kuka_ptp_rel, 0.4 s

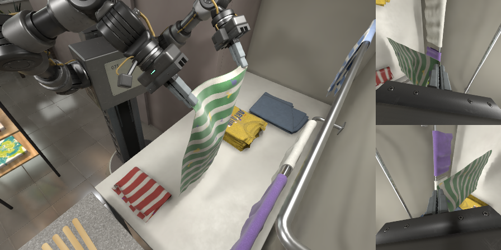R joints 137 20 -98 74 -66 16 37, 658 -106 1353, 66 35 -67, -59 -32 -74, 2. L joints 139 18 -93 81 -83 4 60, 625 134 1353, 74 -7 -67, 67 -6 74, 2. Torso joints 687. Base. Camera 919 -364 1649, -50 49 -72, 67 74 4

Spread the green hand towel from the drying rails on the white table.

R: PTP_REL {A1 -0.88, A2 -1.02, A3 -0.34, A4 -1.83, A5 1.25, A6 -0.51, A7 -0.57}
R: GRIP(0.0)
L: PTP_REL {A1 0.47, A2 0.46, A3 -2.82, A4 -0.23, A5 2.81, A6 0.04, A7 -0.44}
L: GRIP(0.1)
